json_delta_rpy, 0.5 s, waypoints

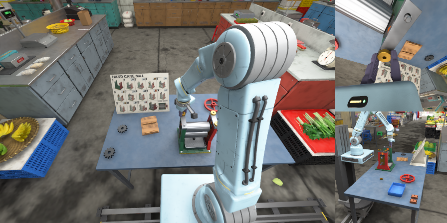R 455 109 248, 1 0 -100, -69 73 -1, 27. Base. Head 0 49. Camera 18 185 779, 65 0 -76, 0 -100 0

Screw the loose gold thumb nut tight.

{"arm": {"position": {"x": 15.1, "y": 2.3, "z": 0.9}, "rotation": {"roll": 0.0, "pitch": 0.0, "yaw": -66.1}, "grip": 0.25}, "base": {"forward": -0.1, "left": 0.0, "turn_left": 0.0}}
